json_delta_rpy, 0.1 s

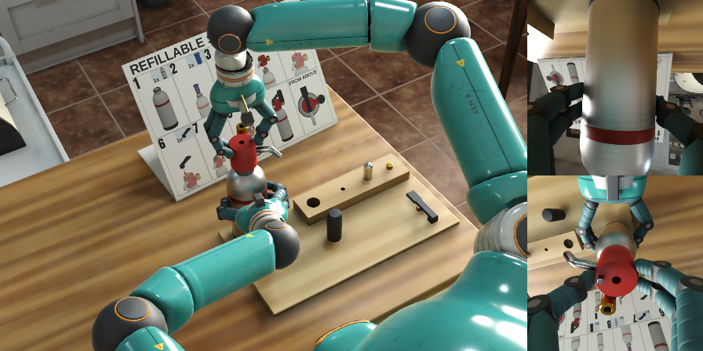R 541 -231 1095, 3 -2 -100, 52 85 0, 39, tips 0 -28 145, 12 27 146, -12 28 146. L 537 -232 959, 74 -50 -44, 56 83 -1, 64, tips 0 45 145, 12 -36 146, -12 -36 147. Base. Camera -118 390 1916, 50 -50 -71, -75 -66 -6

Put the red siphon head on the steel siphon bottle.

{"right": {"grip": 0.32, "thumb": {"thumb_x": 0.0, "thumb_y": -17.8, "thumb_z": 5.0}, "index": {"index_x": 0.0, "index_y": 13.9, "index_z": 3.0}, "middle": {"middle_x": 0.0, "middle_y": 14.8, "middle_z": 3.0}}, "left": {"grip": 0.39}}
